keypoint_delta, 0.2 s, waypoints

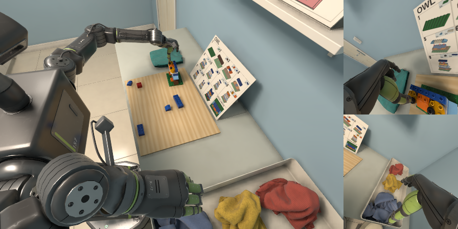R -21 406 86, 0 100 0, 99 0 16, 96, tips 15 -12 123, 21 106 124, 4 106 125, -13 107 122, -28 104 102. L -8 655 960, 10 99 14, -56 17 -81, 51, tips 16 -1 125, 15 -91 125, 7 -44 74, -10 -40 66, -21 -39 60. Base. Camera 820, -2 80 60, 100 3 0

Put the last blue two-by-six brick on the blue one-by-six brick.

R499500501500501499500500499 L500499499500500501499500501t500500500i500499500m500500500r500500499l500500500 B500499500
